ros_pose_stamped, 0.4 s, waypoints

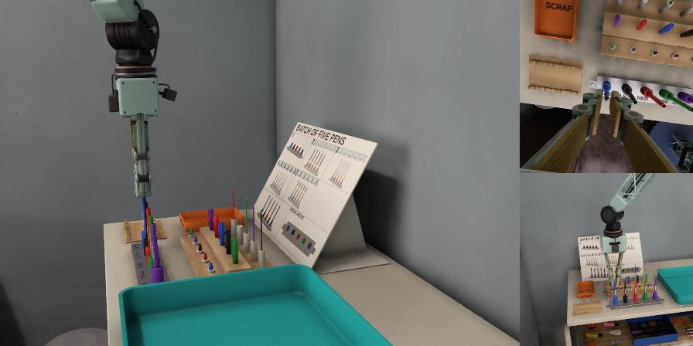R 686 -497 959, 0 0 -100, -100 -2 0, 15. Camera -449 -431 1223, 94 -28 -21, -29 -96 -1
pose: {position: {x: 0.6858, y: -0.4971, z: 0.9593}, orientation: {x: 0.713, y: -0.702, z: 0.000, w: 0.000}}
gripper: {position: 0.0150}

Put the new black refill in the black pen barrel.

pose: {position: {x: 0.6858, y: -0.4971, z: 0.9683}, orientation: {x: 0.713, y: -0.702, z: 0.000, w: 0.000}}
gripper: {position: 0.0155}
